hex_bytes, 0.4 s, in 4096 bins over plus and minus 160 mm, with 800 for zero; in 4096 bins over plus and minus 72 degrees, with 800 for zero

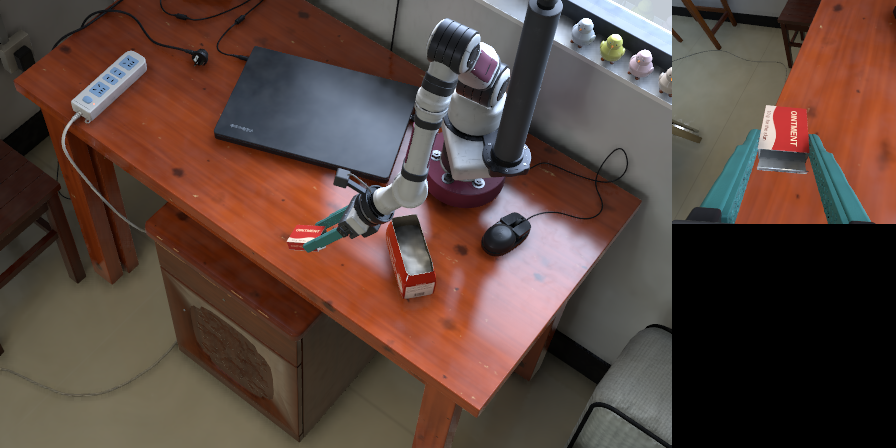R -1 1657 1063, -65 75 8, 36 21 91, 49. Camera 1744, 2 84 55, 100 -2 0

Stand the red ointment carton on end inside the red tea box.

74274A6038FF59D7FD6EE
